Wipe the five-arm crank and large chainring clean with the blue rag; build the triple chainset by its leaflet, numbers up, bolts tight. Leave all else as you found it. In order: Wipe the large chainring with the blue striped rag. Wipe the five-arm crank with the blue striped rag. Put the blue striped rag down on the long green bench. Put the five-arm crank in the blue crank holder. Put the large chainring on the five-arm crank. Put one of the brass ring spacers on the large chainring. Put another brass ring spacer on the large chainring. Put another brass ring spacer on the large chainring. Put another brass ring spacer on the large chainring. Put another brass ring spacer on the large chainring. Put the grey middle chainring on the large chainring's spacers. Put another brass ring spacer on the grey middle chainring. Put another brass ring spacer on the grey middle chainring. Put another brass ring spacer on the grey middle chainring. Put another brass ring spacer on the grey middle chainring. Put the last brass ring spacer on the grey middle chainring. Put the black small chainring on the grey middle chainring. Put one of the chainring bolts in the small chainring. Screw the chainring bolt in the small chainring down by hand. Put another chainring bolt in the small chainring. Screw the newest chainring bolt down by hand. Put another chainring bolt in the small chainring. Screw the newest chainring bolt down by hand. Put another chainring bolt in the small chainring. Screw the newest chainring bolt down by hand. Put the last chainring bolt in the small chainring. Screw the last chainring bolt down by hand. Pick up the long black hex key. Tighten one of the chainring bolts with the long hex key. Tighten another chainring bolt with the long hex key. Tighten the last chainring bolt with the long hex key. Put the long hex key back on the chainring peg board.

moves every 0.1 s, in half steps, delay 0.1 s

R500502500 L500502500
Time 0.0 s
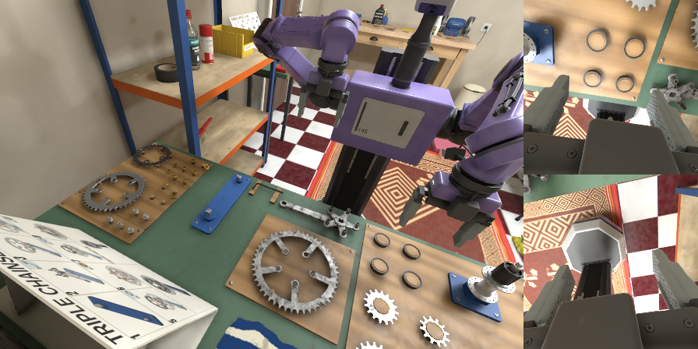C540 R544581411500600500410500543094e507546484 L592598330500600500410500543094e649536392

R500500500 L500500500
R500492500e502488501 L500492500e500490500
R500480500e502476501 L500480500e500476500
R502466501e500462500 L500466500e500462500
R502456501e500452500 L502456501e500452500
R502446501e502444501 L502446501e502448501
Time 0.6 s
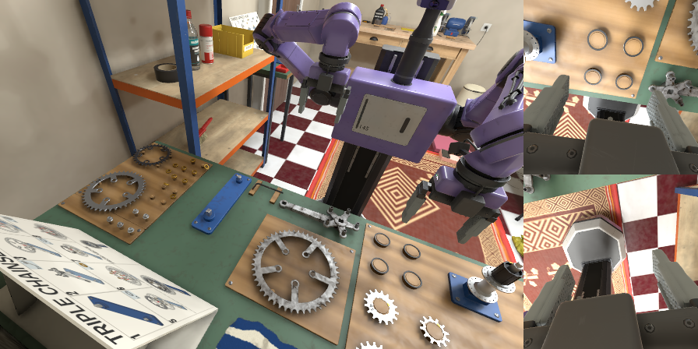C540 R544576411500600500410500543094e507543484 L592594330500600500410500543094e649533392

R500440500e506440501 L500438500e502446501
R500438500e506440501 L500438500e502446501
R500444500e504444500 L499444502e499446502
R500448500e502446501 L502448501e499446502
R500450500e502446501 L500450500e500448500
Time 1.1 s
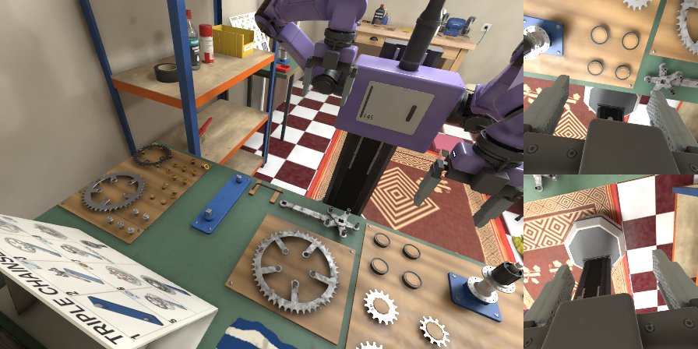C540 R544563411500600500410500543094e508531484 L592581330500600500410500543094e649522392

R500452500e500448500 L500452500e500448500
R500450500e500446500 L500450500e500448500
R500452500e500448500 L502452501e500446500
R500450500e502446501 L500450500e500446500
R500450500e502446501 L500450500e500446500
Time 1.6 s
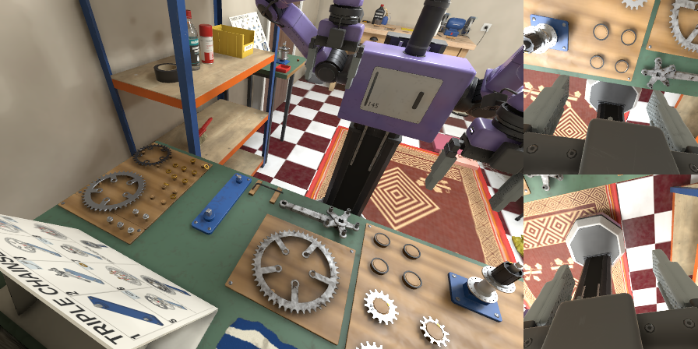C540 R544552411500600500410500543094e508520484 L592570330500600500410500543094e649510392

R500448500e502444501 L500448500e500446500
R500448500e502446501 L502448501e500446500
R500450500e502446501 L502450501e502448501
R502452501e500448500 L500452500e500448500
R502452501e500448500 L500452500e500448500
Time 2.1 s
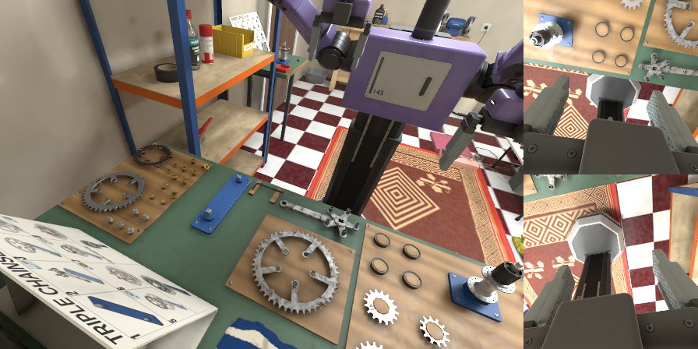C540 R544541411500600500410500543094e508508484 L592558330500600500410500543094e649499392

R500452500e500448500 L500452500e500448500
R500452500e500448500 L500452500e500448500
R500452500e500446500 L500452500e500448500
R500454500e500448500 L500454500e500446500
R500462500e497452501 L502462501e500448500
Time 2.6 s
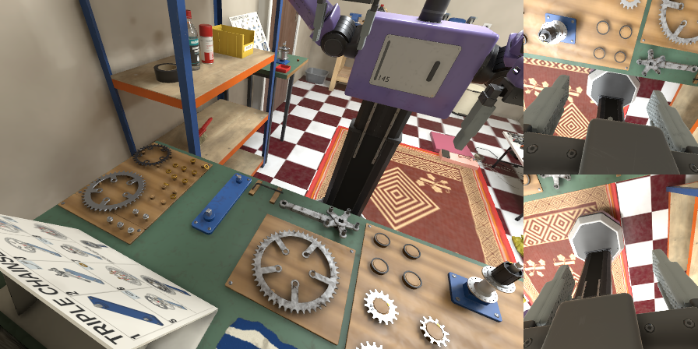C540 R544530411500600500410500543094e508497484 L592547330500600500410500543094e649488392

R500474500e498466499 L502474501e500462500
Le500478500
hold
hold
hold
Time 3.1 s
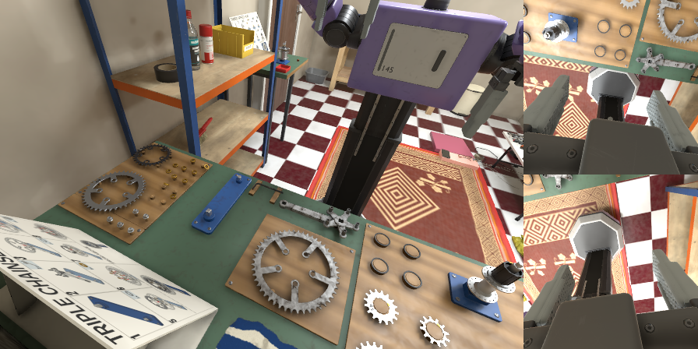C540 R544526411500600500410500543094e507491484 L592543330500600500410500543094e649480392

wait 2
R508506501503500497500
R528520505511498489500
R560540512524496475500e512486477
R595558521537496459500e521478466
R628566526550500443500e529472452
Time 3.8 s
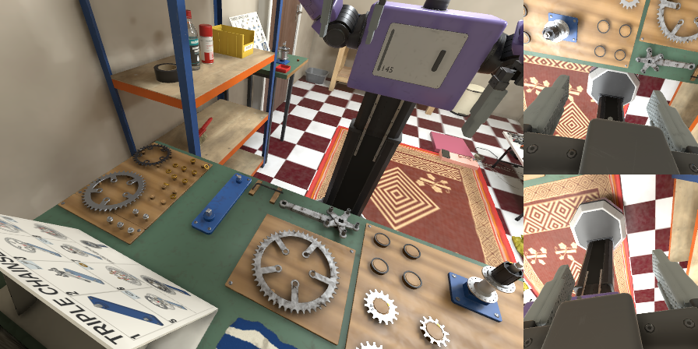C540 R550529413508599508409504542094e508490482 L592543330500600500410500543094e649480392

R651566527560512430500e537470438
R665562516566526422500e545470426
R665556494567548420500e550472419
R652556460564568425500e556478415
R623564420559588438500e560482415
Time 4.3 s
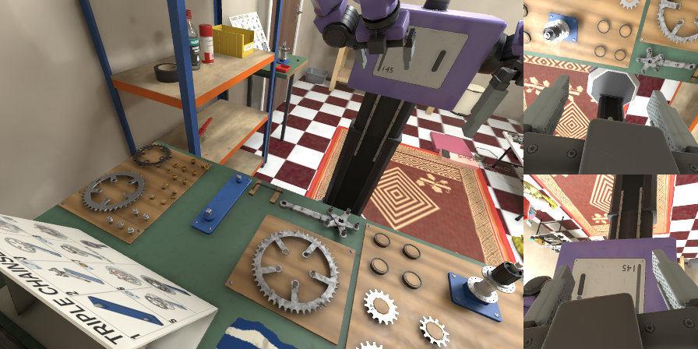C540 R583543416559569541426526563094e516484469 L592543330500600500410500543094e649481392

R583586386551604457500e564490416
R537612366544612479500e565494423
R489634363536612498500e564498432
R448644376529604514500e562500442
R421638399523592523500e555502452
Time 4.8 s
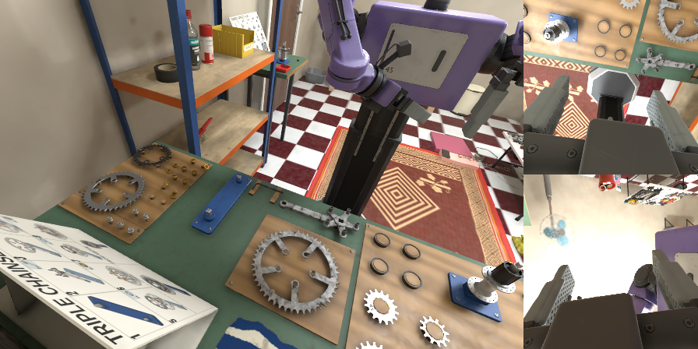C540 R595563391591542500496508600094e529482451 L592543330500600500410500543094e649480392

R414620426517574527500e546502463
R423590452511556524500e537500474
R446558473507534518500
R472530488504518510500
hold
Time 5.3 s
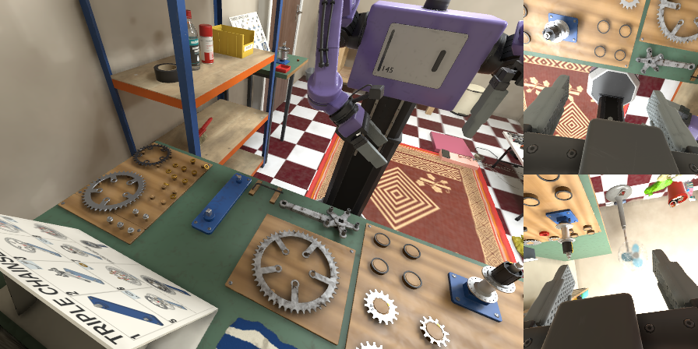C540 R580584378576557468539500592094e538483442 L592543330500600500410500543094e649480392

R498504499
hold
hold
B500500498
R500502500 B500500491
B501500480
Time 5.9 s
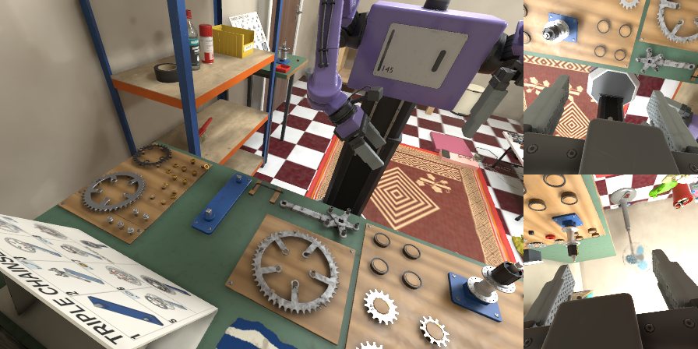C540 R579585378574558467541500591094e539483442 L592543330500600500410500544094e649480392

R497502501 L497502501 B502500468
L495502502 B503500457
B503500448
L495502502 B503500440
R499502502 B503500432
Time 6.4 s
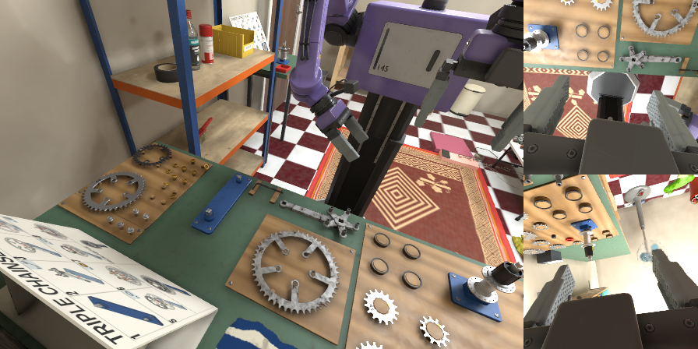C540 R566585385569558457553500585094e535483452 L572543336500600500417500555094e638481389

B504500425
R499502502500502500500 B504500420
L498502504 B505500417
B505500414
B505500413
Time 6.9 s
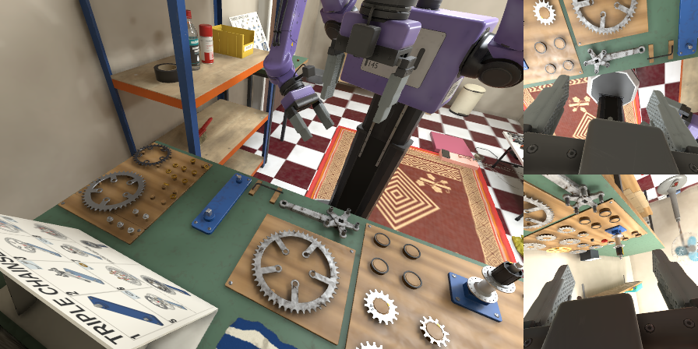C540 R542585403555558439575500567094e531483475 L535543354500600500435500576094e614481388

R501502503 B504500414
L502500501 B504500416
B504500419
B504500424
B504500431
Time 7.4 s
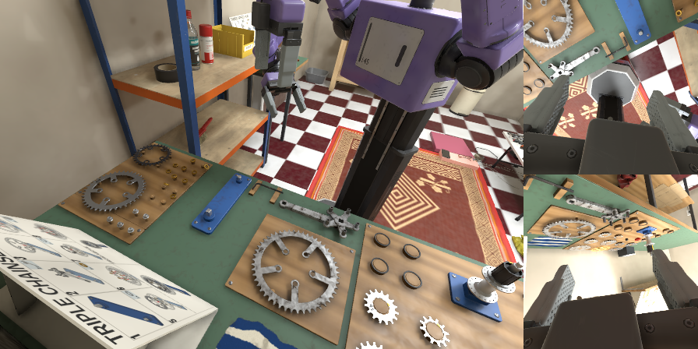C540 R524585430534558426591500542094e534483502 L503543385500600500459500591094e588481395

R501502498 B504500438
B503500447
L502502496 B502500456
B502500467
R502500496 B502500478
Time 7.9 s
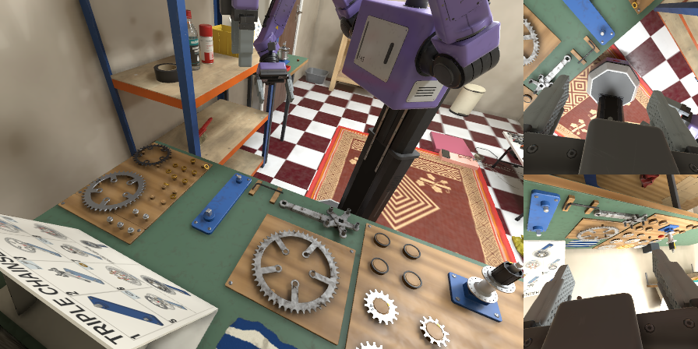C540 R517585450520558421597500524094e541483520 L487543410500600500478500598094e572481403

L502502496 B501500489
R501502494502498501500 L502502494 B505500497
B516500500
B532500500
R492506499 B546500499
